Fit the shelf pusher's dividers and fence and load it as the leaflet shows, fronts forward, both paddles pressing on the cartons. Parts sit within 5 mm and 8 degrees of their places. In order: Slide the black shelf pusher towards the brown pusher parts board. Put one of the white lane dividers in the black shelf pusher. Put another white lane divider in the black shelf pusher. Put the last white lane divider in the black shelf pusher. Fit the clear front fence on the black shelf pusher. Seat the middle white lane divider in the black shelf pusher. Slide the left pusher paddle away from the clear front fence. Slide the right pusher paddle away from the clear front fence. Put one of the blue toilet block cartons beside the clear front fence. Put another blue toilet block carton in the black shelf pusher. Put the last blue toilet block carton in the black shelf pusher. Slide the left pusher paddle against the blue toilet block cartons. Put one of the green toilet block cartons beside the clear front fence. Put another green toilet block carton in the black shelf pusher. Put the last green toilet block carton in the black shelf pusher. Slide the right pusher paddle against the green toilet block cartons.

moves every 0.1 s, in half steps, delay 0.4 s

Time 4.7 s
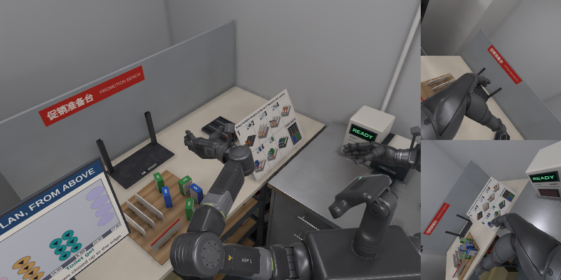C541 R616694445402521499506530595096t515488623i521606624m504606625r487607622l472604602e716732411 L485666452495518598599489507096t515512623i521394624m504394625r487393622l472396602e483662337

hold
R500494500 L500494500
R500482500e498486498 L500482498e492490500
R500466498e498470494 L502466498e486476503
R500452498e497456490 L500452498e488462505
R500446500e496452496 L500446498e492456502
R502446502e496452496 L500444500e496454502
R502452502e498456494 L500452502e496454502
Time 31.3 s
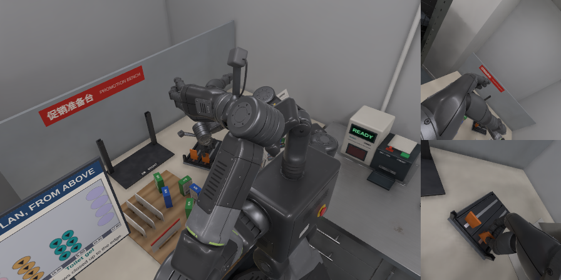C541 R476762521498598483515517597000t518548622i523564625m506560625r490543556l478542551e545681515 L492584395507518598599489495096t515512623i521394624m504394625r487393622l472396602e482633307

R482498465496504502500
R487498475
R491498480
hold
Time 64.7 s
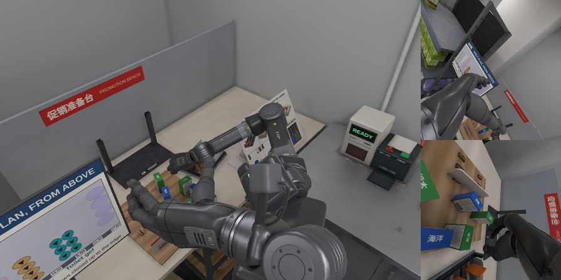C541 R447747483484582555404501471021t515529625i523565625m506565625r490540566l478539559e545680486 L482584325472518594595490530096t515512623i521394624m504394625r487393622l472396602e503633240

R426514430500458502500e419484474
R433516437500464502500e422482470
R447520453500472502500e439498475
R468528472500482502500e463518486
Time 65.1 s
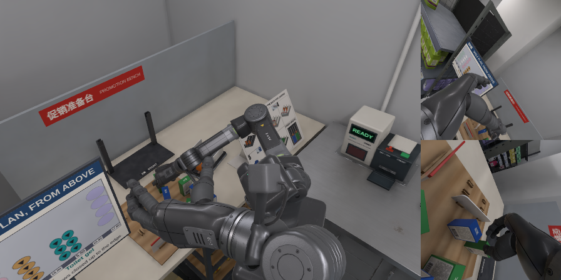C541 R431750467468581548418501443021t515529625i523565625m506565625r490540566l478539560e530678483 L481584325472518594595489530096t515512623i521394624m504394625r487393622l472396602e503633240

R489526489 L500498502
R498514496
hold
hold
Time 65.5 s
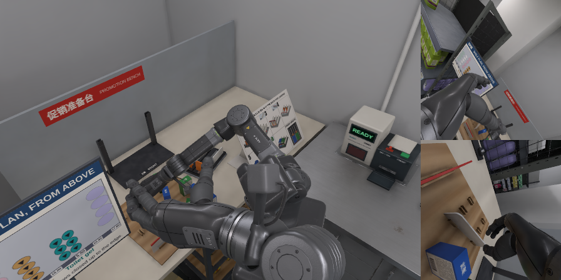C541 R418754455457581540433501426021t515529625i523565625m506565625r490540566l478539560e517678478 L481584325472518594595489530096t515512623i521394624m504394625r487393622l472396602e503633240

hold
hold
hold
R500500502
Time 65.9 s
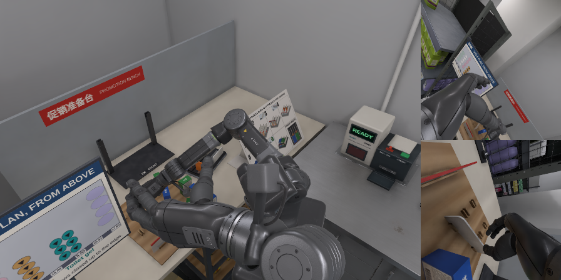C541 R417757454456581539435500424021t515529625i523565625m506565625r490540566l478539560e517680478 L481584325472518594595489530096t515512623i521394624m504394625r487393622l472396602e503633240

R502500504
hold
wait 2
R496514502
R492530504
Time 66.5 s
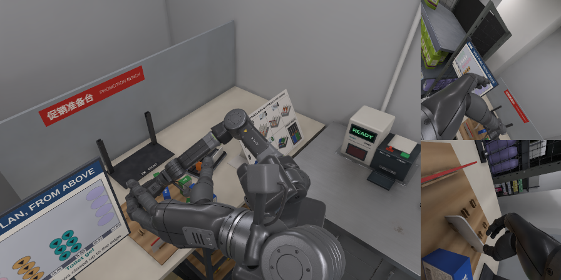C541 R417757454456581539434500424021t515529625i523565625m506565625r490540566l478539560e517680478 L481584325472518594595489530096t515512623i521394624m504394625r487393622l472396602e503633240

R492542506500498498500
R492542506
R492536506498500500500
R494528504
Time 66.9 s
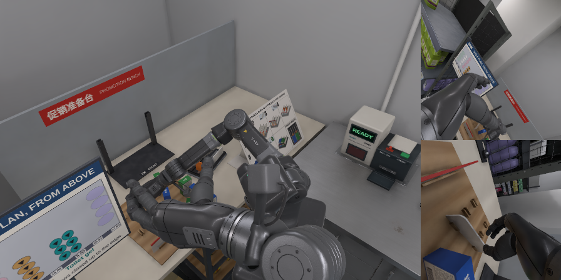C541 R417760454456581539434501424021t515529625i523565625m506565625r490540566l478539560e516682478 L481584325472518594595489530096t515512623i521394624m504394625r487393622l472396602e503633240

R496514502
hold
R500500500
Rt500504500i500497500m500497500
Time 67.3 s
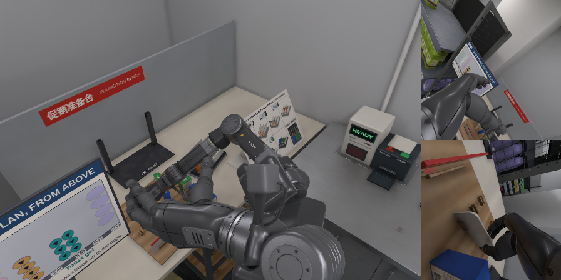C541 R416767455456581538435500424021t515529625i523565625m506565625r490540566l478539560e514686477 L481584325472518594595489530096t515512623i521394624m504394625r487393622l472396602e503633240

Rt500506500i500495500m500495500
Rt500506500i500495500m500495500
Rt500506500i500495500m500495500
Rt500505500i500495500m500495500
Rt500505500i500495500m500495500
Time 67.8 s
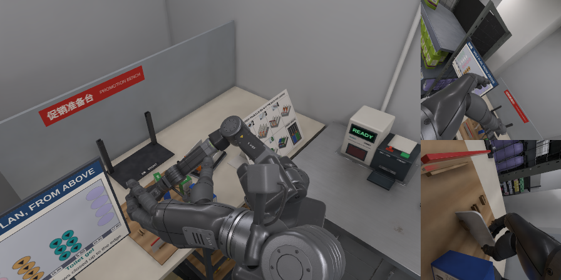C541 R415768455456581538435500424018t515531625i524563625m506563625r490540566l478539560e514687477 L481584325472518594595489530096t515512623i521394624m504394625r487393622l472396602e503633240

Rt500506500i500494500m500495500
Rt500504500i500494500m500495500
Rt500505498i500498499m500498499
Rt501510496i499497498m499497498r500500498l501501498
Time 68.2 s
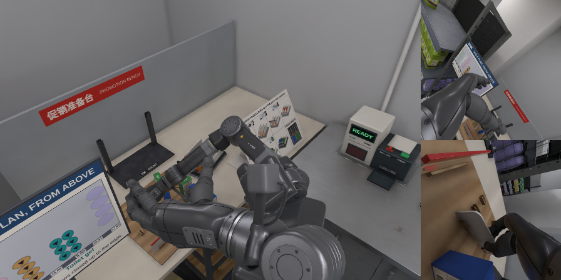C541 R415768455456581538435500424004t515538625i524557626m506557625r490540566l478539560e514687477 L481584325472518594595489530096t515512623i521394624m504394625r487393622l472396602e503633240

Rt501515494i498496497m499496497r500500497
Rl501501497
Ri499494498m500494497r500500497
Rt502512496i499493498m500493497r500500497l500500498
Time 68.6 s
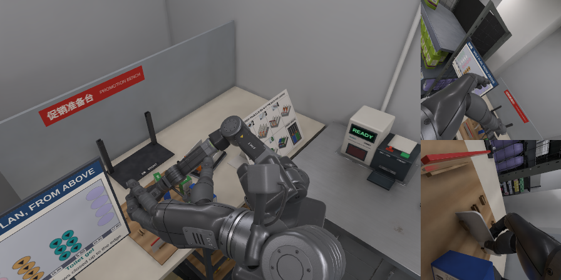C541 R415768455456581538435500424001t515538625i524554626m507555626r490540566l478539560e514687477 L481584325472518594595489530096t515512623i521394624m504394625r487393622l472396602e503633240

Rr500500497l500500498
hold
Rm499494497r500501497l500501498
hold
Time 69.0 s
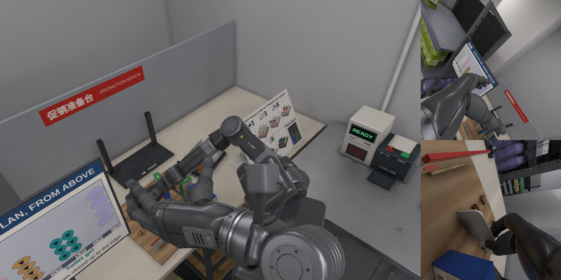C541 R415768455456581538435500424000t515540624i524554626m507555625r490540562l479540556e514687477 L481584325472518594595489530096t515512623i521394624m504394625r487393622l472396602e503633240

hold
R500484500r500501498l500501498
R500466500
R498442502
R500426504r500501498l500500499
R509414510500506500500e531454510
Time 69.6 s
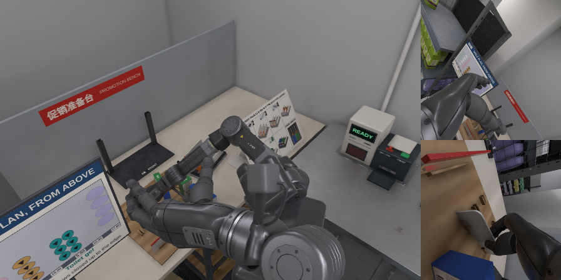C541 R415767455456581538435500424000t515540625i524554626m506555625r490541558l478541553e514686477 L481584325472518594595489530096t515512623i521394624m504394625r487393622l472396602e503633240

R519418523500514500500e549486521
R537436550500526498500e568500529
R552454571500536500500
R562472585500544500500
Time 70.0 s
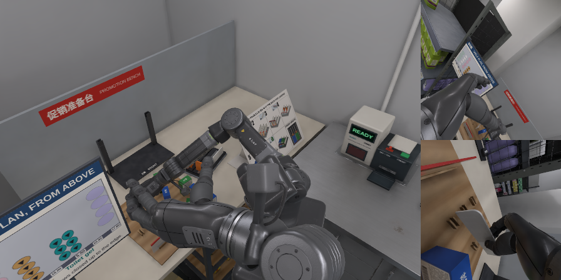C541 R416753456456581539434500425000t515540625i524554626m506555625r490542556l478542551e516675477 L481584325472518594595489530096t515512623i521394624m504394625r487393622l472396602e503633240

R565484587500548500500
R565490587500548498500
R563492587502548498500
R563494589502548500500e550504507
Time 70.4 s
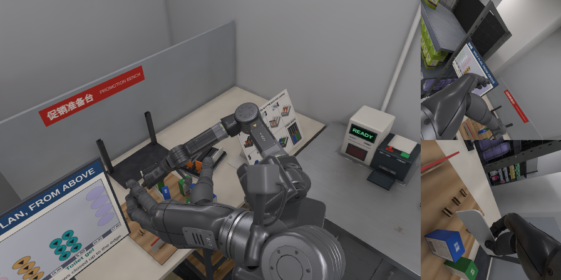C541 R426743469466581548418500442000t515540625i524554626m506555625r490542556l478542551e531677483 L481584325472518594595489530096t515512623i521394624m504394625r487393622l472396602e503633240

R563498589500548500500
R563500589500548500500
R563502591500548498500
R563506591502548498500
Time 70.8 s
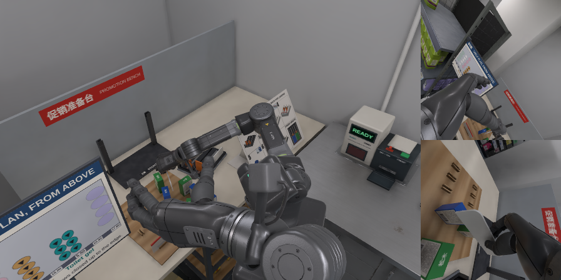C541 R440742487484581556404500473000t515540625i524554626m506555625r490542556l478542551e543679485 L481584325472518594595489530096t515512623i521394624m504394625r487393622l472396602e503633240

R563508591502548498500
R563512589500548498500e520500499
R561512589500548500500
R556512581500544500500
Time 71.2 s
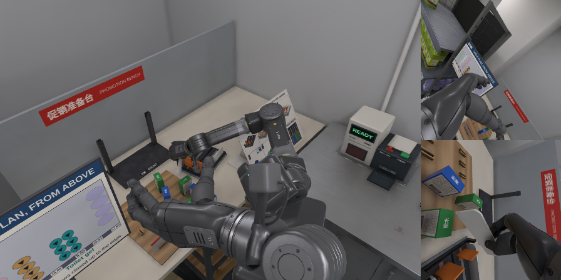C541 R454742506504581558400500506000t515540625i524554626m506555625r490542556l478542551e551681486 L482584325472518594595490530096t515512623i521394624m504394625r487393622l472396602e503633240

R550512572500538498500
R535508552502528498500
R524504537502520500500
R511502517
